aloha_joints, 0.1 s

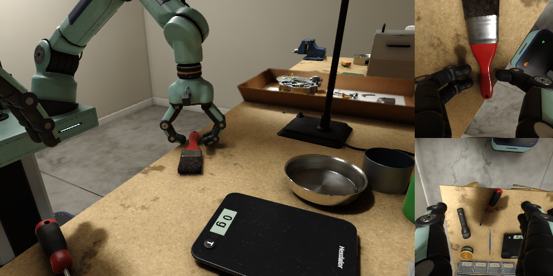R joints -9 35 -12 65 -42 97 -119, 675 -308 181, 0 0 -100, 0 100 0, 152, tips 0 -92 177, 15 90 178, -15 90 178. L joints -5 48 8 77 -51 73 35, 691 153 10, 2 1 -100, -88 -48 -2, 44, tips 0 34 159, 15 -32 160, -15 -32 160. Torso joints 473. Camera 1066 -420 337, -46 78 -42, 87 50 -2
[-0.087, 0.829, 0.143, 1.351, -0.888, 1.273, 0.609, 0.29, 0.000, 0.034, 0.159, 0.015, -0.032, 0.160, -0.015, -0.032, 0.160, -0.149, 0.611, -0.217, 1.127, -0.742, 1.689, -2.076, 1.00, 0.000, -0.092, 0.177, 0.015, 0.090, 0.178, -0.015, 0.090, 0.178, 0.473]

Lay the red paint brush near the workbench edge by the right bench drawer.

[-0.084, 0.836, 0.142, 1.356, -0.886, 1.258, 0.617, 0.29, 0.000, 0.034, 0.159, 0.015, -0.033, 0.161, -0.015, -0.033, 0.161, -0.149, 0.611, -0.217, 1.127, -0.742, 1.689, -2.076, 1.00, 0.000, -0.092, 0.177, 0.015, 0.090, 0.178, -0.015, 0.090, 0.178, 0.473]
